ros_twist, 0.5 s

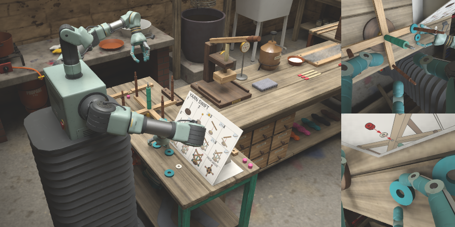R 429 12 785, 27 49 -83, -73 -46 -51, 91, tips 0 -87 145, 9 5 147, -55 32 146. L 531 391 1094, -6 -56 -83, 36 -78 50, 50, tips 0 33 147, 29 -16 146, -29 -17 146. Base. Camera -290 -1254 1959, 43 71 -56, 85 -52 -1

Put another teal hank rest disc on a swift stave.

right_twist: {linear: {x: 0.002, y: 0.002, z: -0.005}, angular: {x: 0.00, y: 0.00, z: 0.00}}
right_gripper: {position: 0.085}
right_thumb: {thumb_x: 0.000, thumb_y: 0.000, thumb_z: 0.000}
right_index: {index_x: 0.000, index_y: 0.000, index_z: 0.000}
right_middle: {middle_x: 0.023, middle_y: -0.015, middle_z: 0.002}
left_twist: {linear: {x: 0.000, y: 0.000, z: 0.000}, angular: {x: 0.00, y: 0.00, z: 0.00}}
left_gripper: {position: 0.051}
left_thumb: {thumb_x: 0.000, thumb_y: 0.000, thumb_z: 0.000}
left_index: {index_x: 0.000, index_y: 0.000, index_z: 0.000}
left_middle: {middle_x: 0.000, middle_y: 0.000, middle_z: 0.000}
cmd_vel: {linear: {x: 0.000, y: 0.000}, angular: {z: 0.000}}
